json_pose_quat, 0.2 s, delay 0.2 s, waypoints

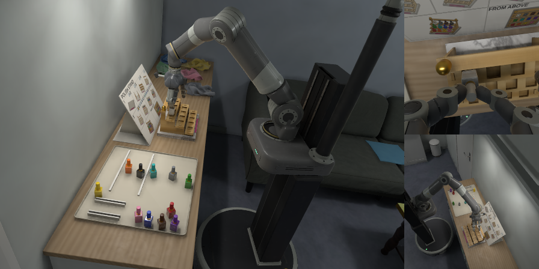R 480 -383 970, -2 -4 -100, -34 -94 5, 10, tips 0 -18 175, 30 98 176, 0 15 177, -30 98 176. Base. Camera 558 920 1687, -16 -81 -57, -99 10 13
{"arm": {"position": [0.480, -0.383, 0.970], "rotation": [0.023, 0.985, -0.173, -0.006], "gripper": 0.010, "thumb": [0.000, -0.018, 0.175], "index": [0.030, 0.098, 0.176], "middle": [0.000, 0.015, 0.177], "ring": [-0.030, 0.098, 0.176]}, "base": [0.000, 0.000, 0.000]}

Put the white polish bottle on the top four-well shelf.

{"arm": {"position": [0.480, -0.382, 0.964], "rotation": [0.023, 0.985, -0.169, -0.002], "gripper": 0.000, "thumb": [0.000, -0.009, 0.172], "index": [0.030, 0.097, 0.176], "middle": [0.000, 0.000, 0.171]}}
